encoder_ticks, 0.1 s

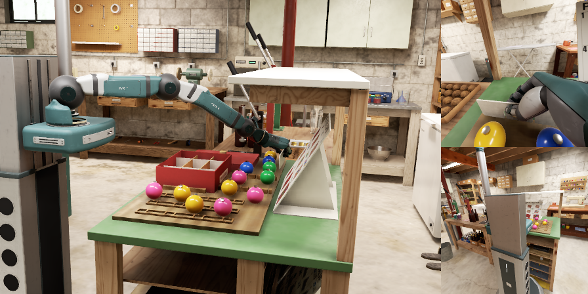R joints -37 81 42 -3 59, 724 548 907, 12 73 -67, 99 -10 6, 0, tips 15 37 124, 21 50 125, 4 52 125. Torso joints 689. Base. Camera 931 -1312 1308, -25 95 -20, 97 26 3
1626,2967,2526,2015,2715,0,15,37,124,21,50,125,4,52,125,689,0,0,2048

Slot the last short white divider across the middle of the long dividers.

1623,2908,2588,2011,2716,0,16,50,119,20,41,122,4,47,122,689,0,0,2048
